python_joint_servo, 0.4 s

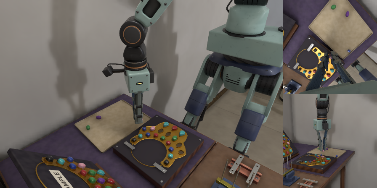R joints -13 53 -36 107 50 38 -19, 488 -124 79, 0 -1 -100, -56 -83 1, 12. Torso joints 352. Base. Camera 843 246 494, -60 -59 -54, -69 72 -3
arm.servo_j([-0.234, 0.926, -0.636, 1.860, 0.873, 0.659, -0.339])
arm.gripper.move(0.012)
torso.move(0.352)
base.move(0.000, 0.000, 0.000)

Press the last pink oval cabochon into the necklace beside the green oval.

arm.servo_j([-0.383, 0.858, -0.550, 1.952, 0.823, 0.571, -0.511])
arm.gripper.move(0.008)
torso.move(0.353)
